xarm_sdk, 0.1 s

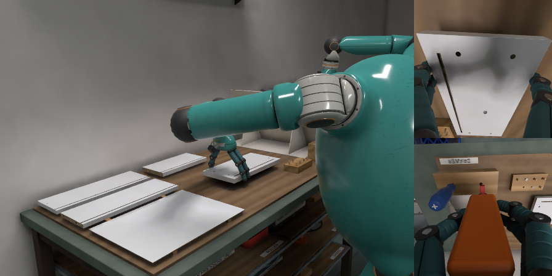R 401 -397 237, 12 2 -99, -13 99 1, 35, tips 0 -27 145, 12 26 146, -12 26 146. L 494 69 49, 2 -17 -99, 99 10 0, 126, tips 0 77 144, 12 -78 144, -12 -77 145. Base. Camera -387 979 480, 71 -66 -24, -68 -73 -3
right.set_servo_cartesian([401.4, -396.7, 237.1, 179.5, 6.9, -172.6])
right.set_gripper_position(238)
right.move_thumb(0.0, -26.7, 145.0)
right.move_index(11.5, 25.8, 146.1)
right.move_middle(-11.5, 25.6, 146.1)
left.set_servo_cartesian([494.4, 68.8, 49.1, 180.0, 9.9, 95.9])
left.set_gripper_position(850)
left.move_thumb(0.0, 77.0, 143.8)
left.move_index(11.5, -78.0, 144.4)
left.move_middle(-11.5, -77.0, 144.8)
base.move(0.0, 0.0, 0.0)

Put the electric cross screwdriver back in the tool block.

right.set_servo_cartesian([401.8, -397.2, 237.2, 179.7, 7.0, -172.6])
right.set_gripper_position(138)
right.move_thumb(0.0, 5.8, 131.7)
right.move_index(11.5, -1.5, 135.7)
right.move_middle(-11.5, -1.9, 135.4)
left.set_servo_cartesian([497.0, 88.5, 53.3, 180.3, 7.4, 96.2])
left.set_gripper_position(827)
left.move_thumb(0.0, 63.4, 148.3)
left.move_index(11.5, -67.0, 149.4)
left.move_middle(-11.5, -65.7, 149.0)
base.move(0.0, -0.1, 0.0)
